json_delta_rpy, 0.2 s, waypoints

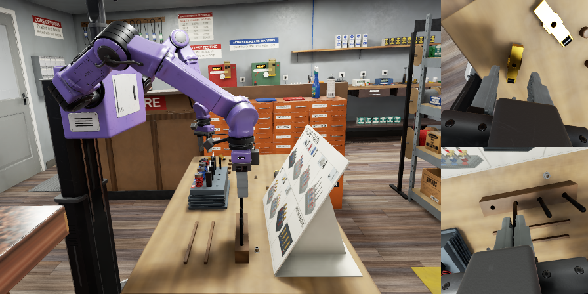R 583 -333 145, 0 -1 -100, 9 -100 1, 7. L 334 366 80, 0 0 -100, 86 -51 0, 42. Base. Camera 663 -1134 474, -16 96 -25, 99 15 -5

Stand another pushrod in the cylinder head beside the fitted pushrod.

{"right": {"position": {"x": 1.1, "y": 48.2, "z": 32.8}, "rotation": {"roll": 0.3, "pitch": 0.3, "yaw": 0.0}, "grip": 0.00}, "left": {"position": {"x": -0.2, "y": 0.5, "z": -0.1}}}
